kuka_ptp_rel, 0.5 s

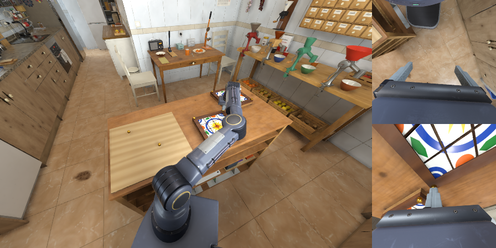R joints -47 -63 -90 38 -70 74 -7, -148 -840 67, 3 -30 -95, 100 8 0, 0. L joints -22 10 -1 83 -19 94 21, 405 184 323, 0 0 -100, 0 100 0, 110. Torso joints 513. Base. Head -79 47. Camera -14 -78 667, 13 -67 -73, -98 -20 0

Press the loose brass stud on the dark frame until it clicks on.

R: PTP_REL {A1 -0.20, A2 0.57, A3 0.16, A4 -0.60, A5 0.25, A6 0.80, A7 -0.19}
R: GRIP(25.0)
L: PTP_REL {A1 0.08, A2 -0.03, A3 -0.04, A4 0.17, A5 0.02, A6 -0.17, A7 -0.07}
SET_torso({t1 0.8})
